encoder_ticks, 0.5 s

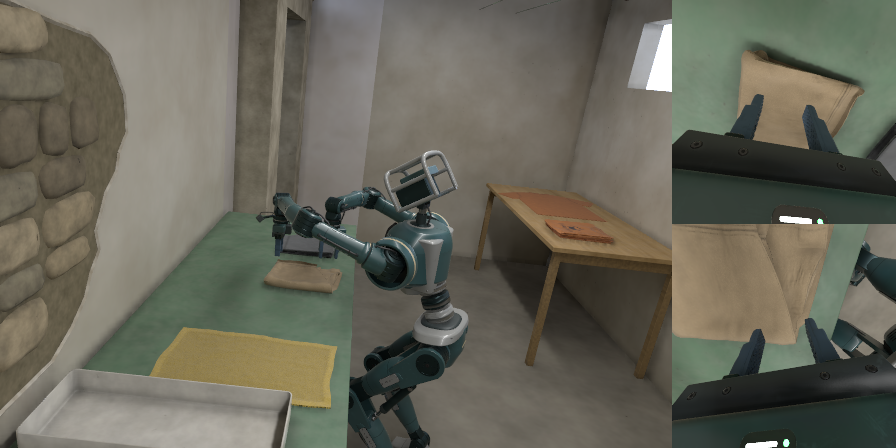R joints 105 8 -87 97 -75 91 -41, 369 58 128, 1 4 -100, -75 -66 -4, 53. L joints 114 23 -111 71 -67 89 69, 548 147 126, -2 3 -100, 42 -90 -4, 52. Torso joints 257. Base. Camera -467 1696 866, 42 -85 -31, -88 -47 10
3241,2135,1064,3152,1192,3084,1579,53,3341,2310,783,2859,1289,3058,2830,52,257,0,0,2048

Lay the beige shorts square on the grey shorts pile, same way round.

3274,2073,1033,3125,1203,3079,1831,53,3347,2384,788,2935,1282,3024,2834,55,257,0,0,2048
